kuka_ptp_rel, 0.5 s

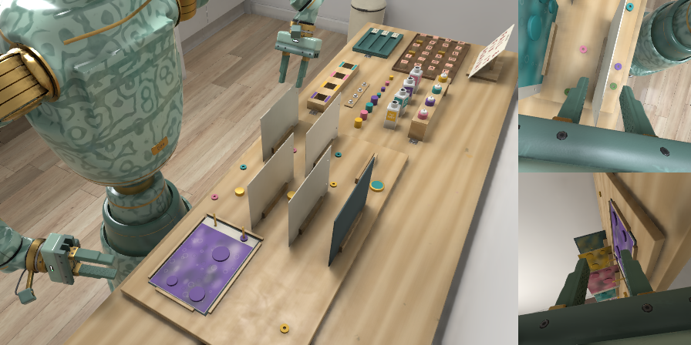R joints -51 18 24 125 140 -39 -7, 279 -317 83, 89 42 -17, -15 -9 -98, 40. L joints 85 89 -82 124 134 -87 -32, 352 329 191, 0 -41 -91, -100 -2 1, 41. Torso joints 324. Base. Camera 820 -576 813, -39 61 -69, 86 52 -3

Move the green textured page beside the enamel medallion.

L: PTP_REL {A1 -0.52, A2 2.08, A3 0.01, A4 -1.30, A5 1.77, A6 -0.50, A7 -4.00}
